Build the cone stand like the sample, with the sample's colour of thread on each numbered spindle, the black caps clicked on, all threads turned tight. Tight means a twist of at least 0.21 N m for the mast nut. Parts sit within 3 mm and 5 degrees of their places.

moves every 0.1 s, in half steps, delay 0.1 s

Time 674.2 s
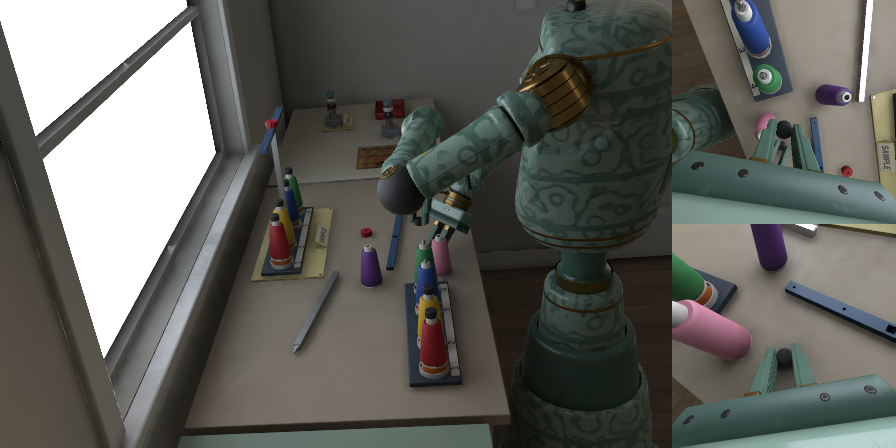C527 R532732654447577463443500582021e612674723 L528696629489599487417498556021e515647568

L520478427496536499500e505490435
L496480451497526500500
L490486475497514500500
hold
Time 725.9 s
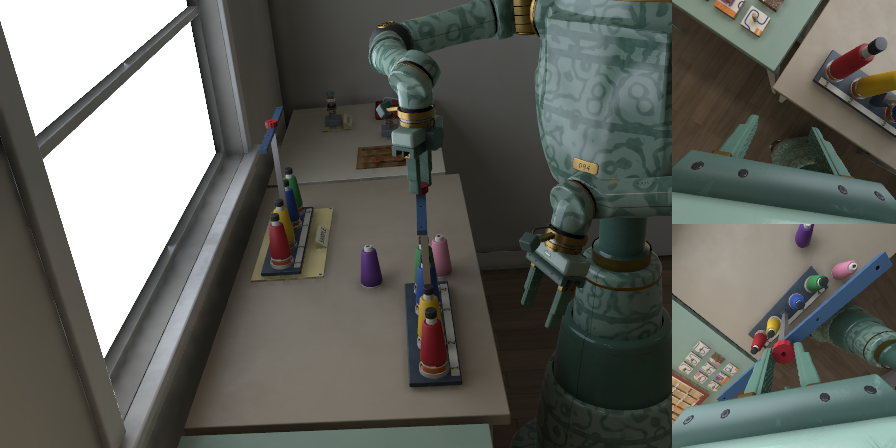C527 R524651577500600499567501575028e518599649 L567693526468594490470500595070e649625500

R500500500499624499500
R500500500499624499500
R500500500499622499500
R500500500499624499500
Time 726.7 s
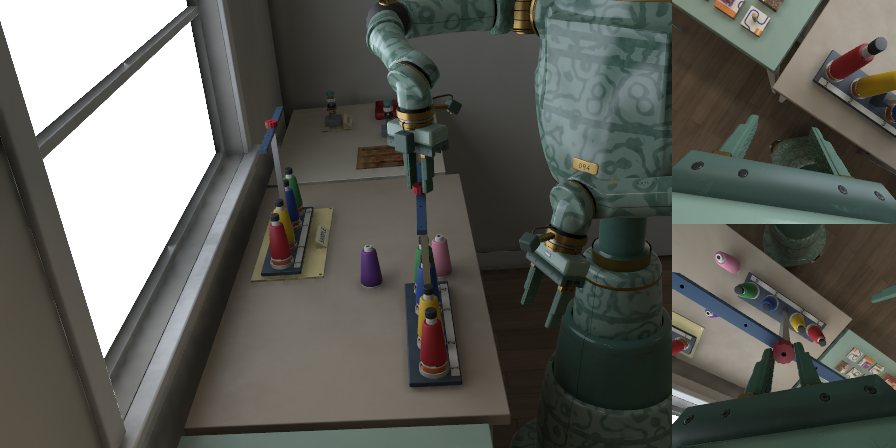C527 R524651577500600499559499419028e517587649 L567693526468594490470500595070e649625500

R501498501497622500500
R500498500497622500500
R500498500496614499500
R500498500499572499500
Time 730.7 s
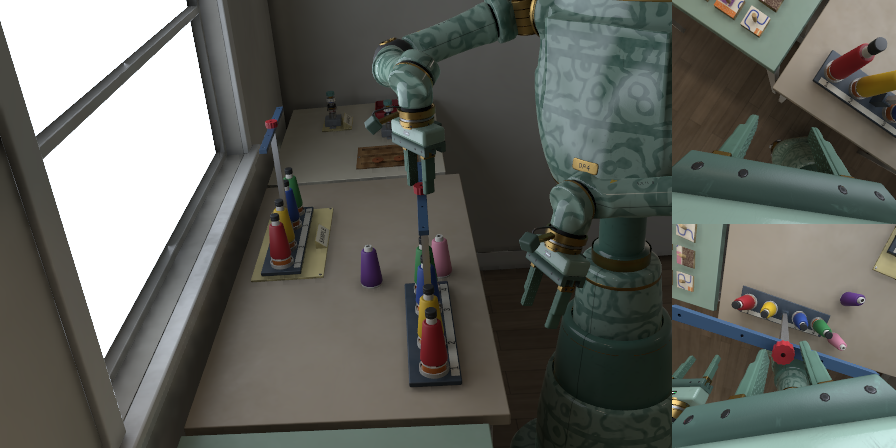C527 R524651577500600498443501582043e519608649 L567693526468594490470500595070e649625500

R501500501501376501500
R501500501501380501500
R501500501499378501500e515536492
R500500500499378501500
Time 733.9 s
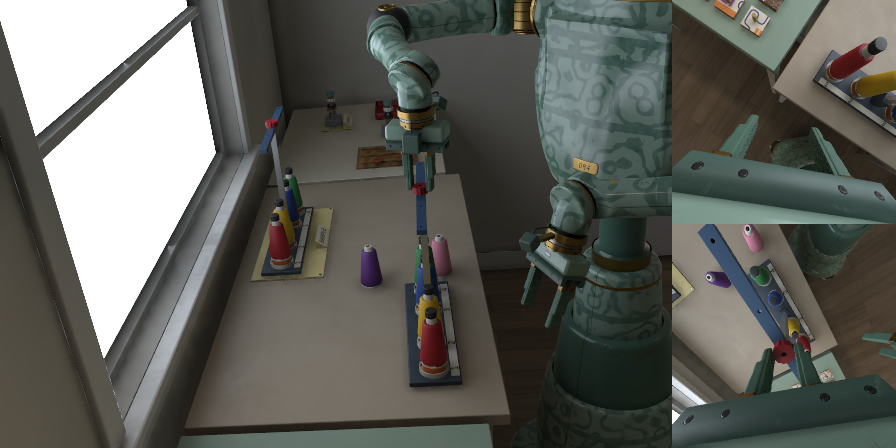C527 R524651577500600499588500453028e517589649 L567693526468594490470500595070e649625500

R501498501497622497500
R500498500499624499500
R500498500499624499500
R500498500499622499500
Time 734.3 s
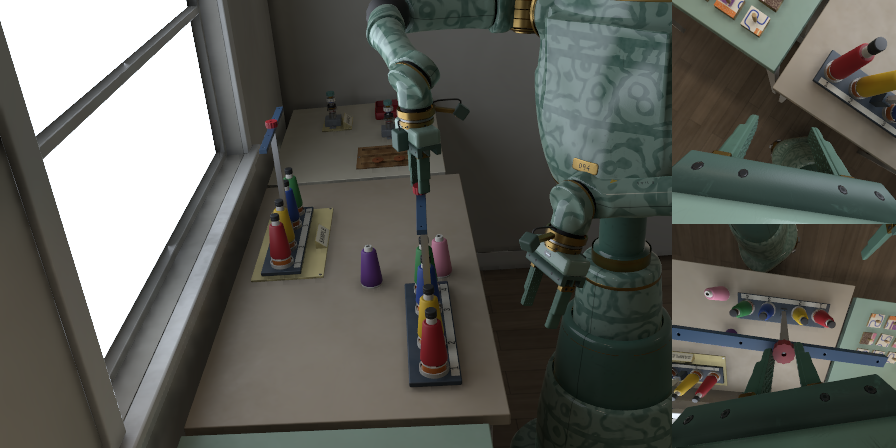C527 R524651577500600499519499402028e518582648 L567693526468594490470500595070e649625500

R500498500499596499500
R500498500497550500500
hold
hold
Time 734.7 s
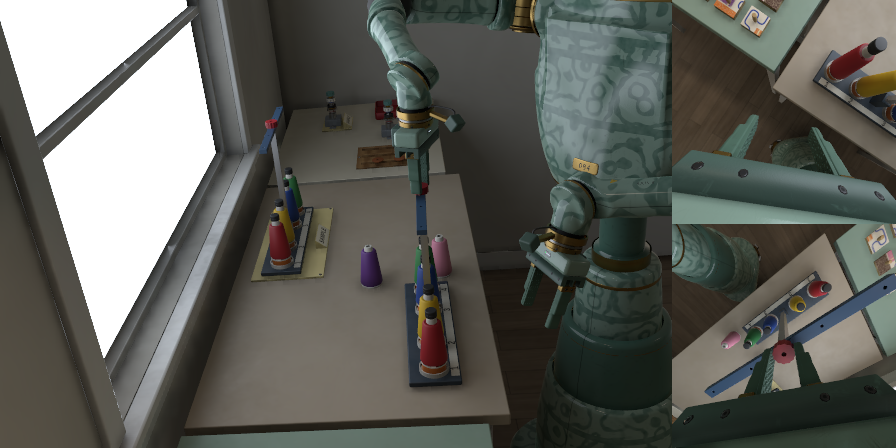C527 R524651577500600499456499410028e519577647 L567693526468594490470500595070e649625500

hold
R500498500499500501515
hold
hold
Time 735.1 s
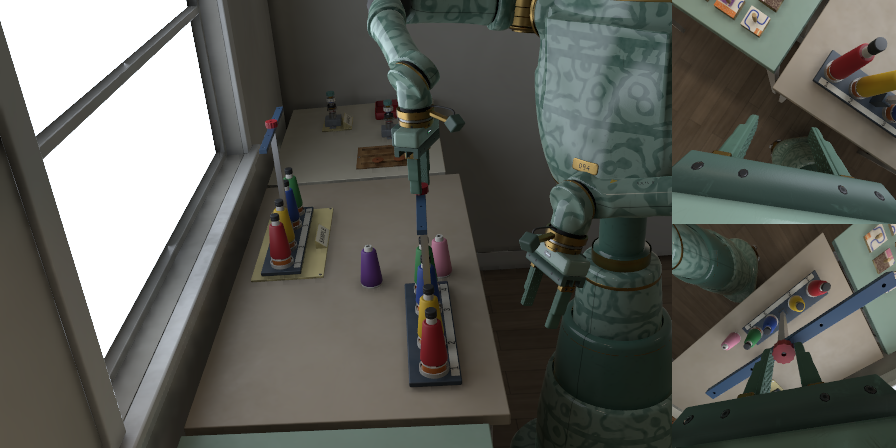C527 R524651577500600499455499411043e518577647 L567693526468594490470500595070e649625500

hold
R500500500500474500500
R501500501500426500500
R501500501501390501500
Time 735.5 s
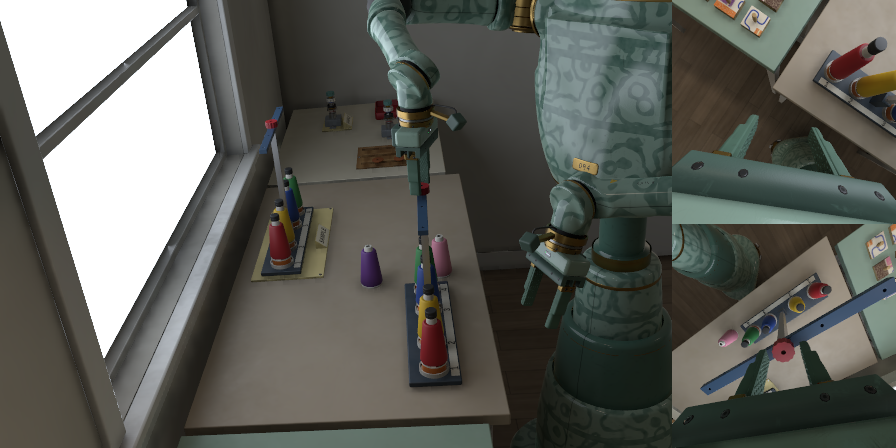C527 R524651577500600498468498405043e518578648 L567693526468594490470500595070e649625500

R501500501501380501500
R500500500501378501500e496538504
R501500499500380503500
R501500501500378503500
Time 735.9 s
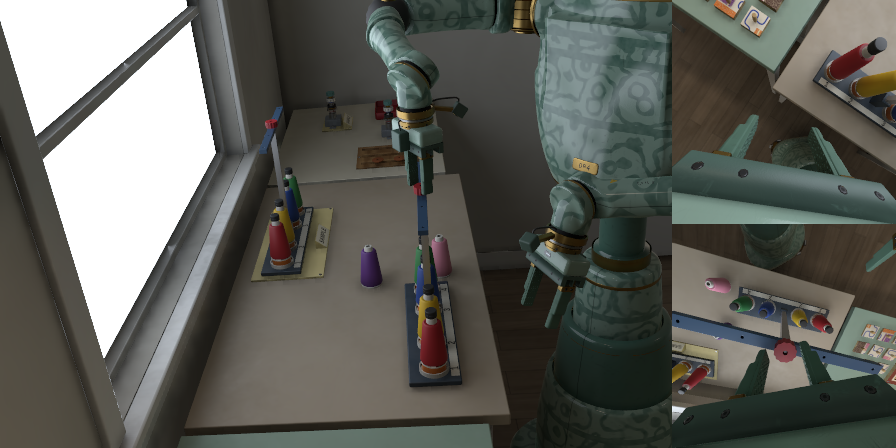C527 R524651577500600498551498414043e517585649 L567693526468594490470500595070e649625500

R501500501501378501500
R501500501501378501500
R501500499500376503500
R501500499500378503500
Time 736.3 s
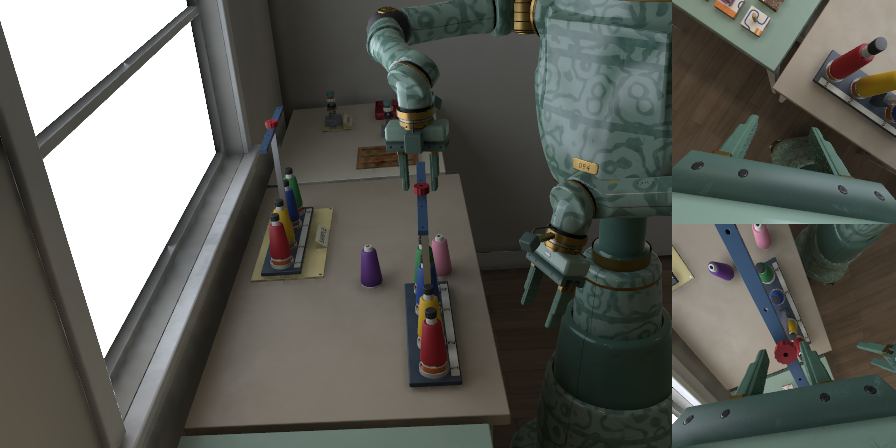C527 R524651577500600498599499485043e517591650 L567693526468594490470500595070e649625500

R501500501501378501500
R501500501501376501500
R501498501500376503500
R501498499500378503500e504534498
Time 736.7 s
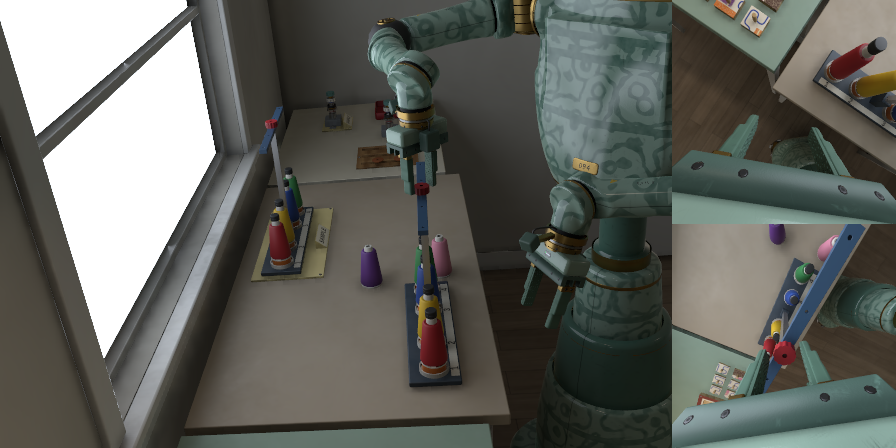C527 R524651577500600498574501567043e517597650 L567693526468594490470500595070e649625500

R500500500500378503500
R501500501501376501500
R501500501500376503500
R501500501500378503500
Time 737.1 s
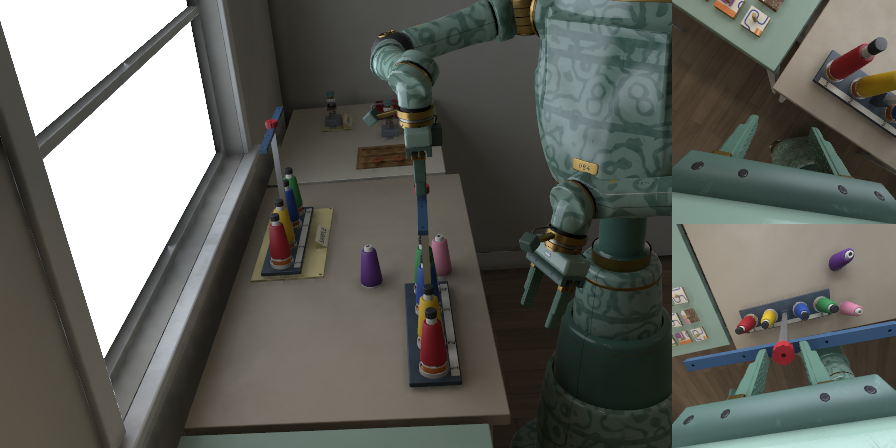C527 R524651577500600498495502600043e518604649 L567693526468594490470500595070e649625500

R500500500500378503500e510534492
R501498499501378501500
R503500500501380501500
R501500501500380503500
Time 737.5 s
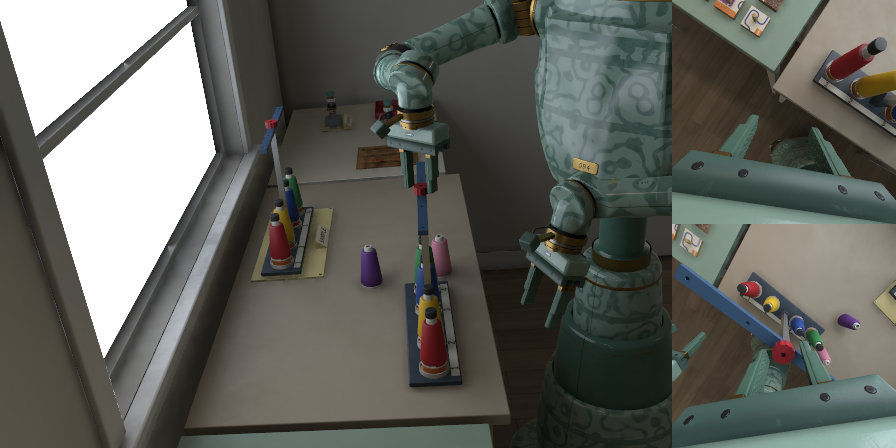C527 R524651577500600499419501559043e520610648 L567693526468594490470500595070e649625500

R501500501500378503500e514536491
R500498500500376503500
R501500499501378501500
R503500500501406501500
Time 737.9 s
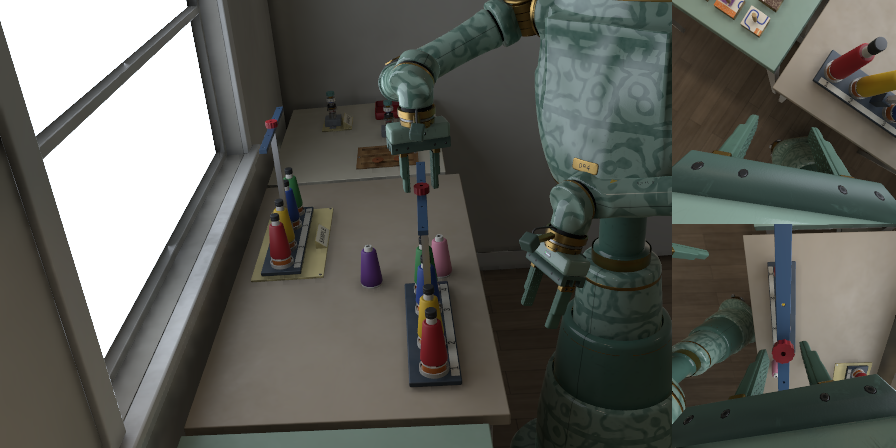C527 R524651577500600498403499476043e522617647 L567693526468594490470500595070e649625500

R501500501500450500500
R501498501500486500481
R500498500
hold
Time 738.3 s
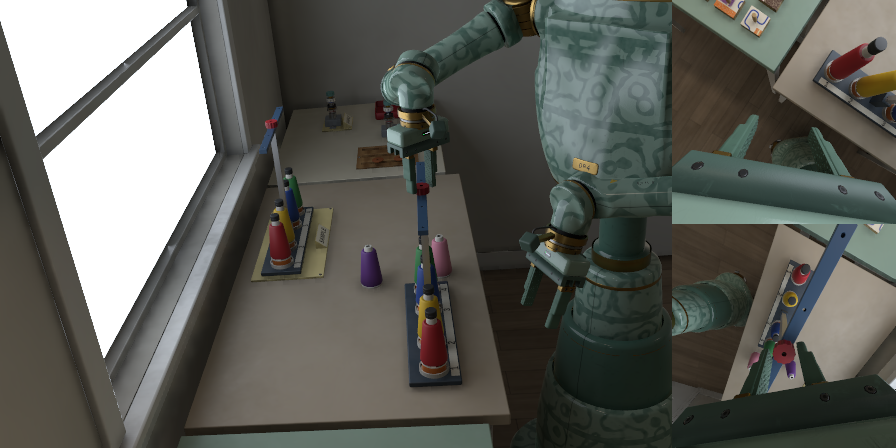C527 R524651577500600498417499445028e524620646 L567693526468594490470500595070e649625500

hold
R500500500500526500500
R500500503499574499495e492486506
R500500503499610499500
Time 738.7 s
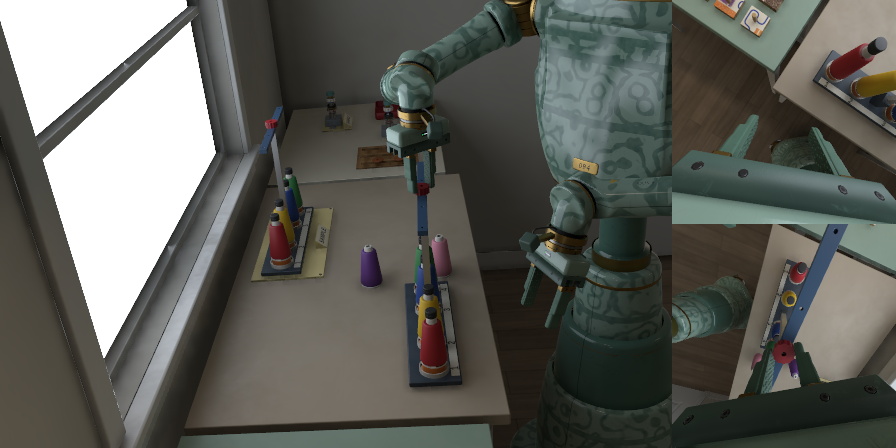C527 R524651577500600499410500457028e524619646 L567693526468594490470500595070e649625500

R500500500499620499500
R500500500500624497500
R500500500500622497500e490472508
R501500501499622499500
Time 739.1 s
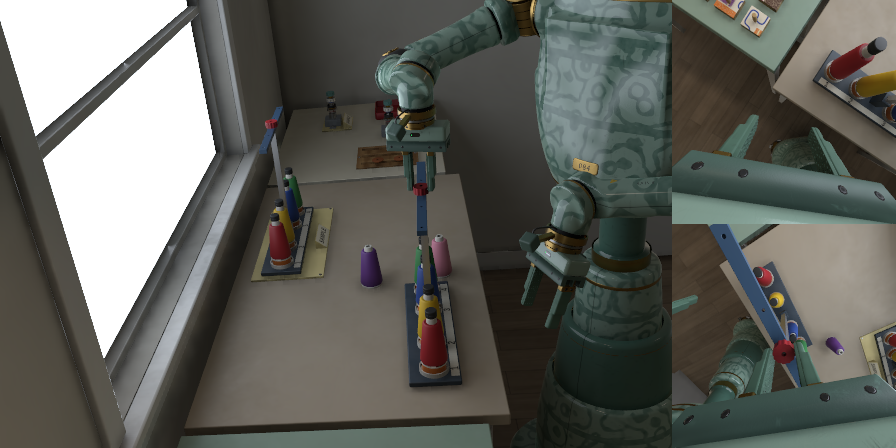C527 R524651577500600498409501541028e521613648 L567693526468594490470500595070e649625500

R501500501499622499500
R499500501500622497500
R499500501500624497500
R500500500500624497500
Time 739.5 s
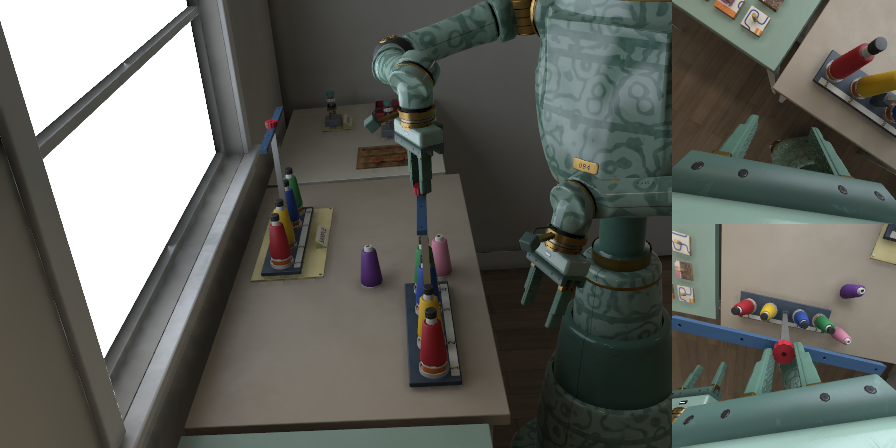C527 R524651577500600498473502596028e519606649 L567693526468594490470500595070e649625500

R500500500499624499500e495476506
R500500500499622499500
R500500500499622499500
R499500501499622499500
